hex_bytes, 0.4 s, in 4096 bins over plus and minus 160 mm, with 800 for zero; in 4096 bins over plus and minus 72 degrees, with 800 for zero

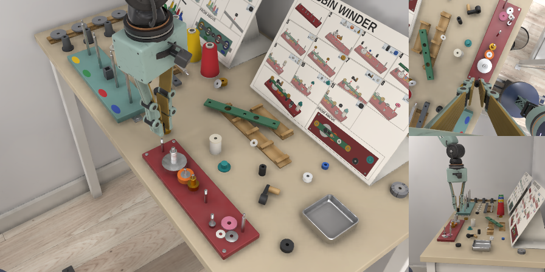R -103 682 720, 1 100 2, -66 2 -76, 14. Camera 1602, -1 71 70, 100 1 0

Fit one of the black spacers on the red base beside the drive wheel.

832842818800800800F4C
